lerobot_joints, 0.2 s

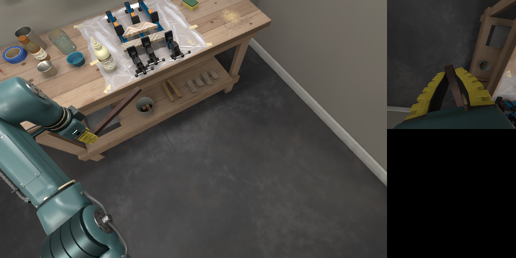R joints -55 27 55 27 0 -109 -101, 346 387 219, 0 0 -100, 41 91 0, 13. Torso joints 499. Base. Camera 254 12 730, 35 8 -93, 22 -98 0
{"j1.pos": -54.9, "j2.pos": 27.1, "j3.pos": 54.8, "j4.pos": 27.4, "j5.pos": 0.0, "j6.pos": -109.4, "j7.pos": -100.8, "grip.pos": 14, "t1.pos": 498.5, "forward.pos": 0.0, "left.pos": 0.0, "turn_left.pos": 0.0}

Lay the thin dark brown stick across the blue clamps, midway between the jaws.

{"j1.pos": -55.0, "j2.pos": 27.1, "j3.pos": 54.8, "j4.pos": 27.3, "j5.pos": -0.2, "j6.pos": -109.4, "j7.pos": -100.8, "grip.pos": 7, "t1.pos": 498.5, "forward.pos": 41.0, "left.pos": 38.5, "turn_left.pos": -2.5}
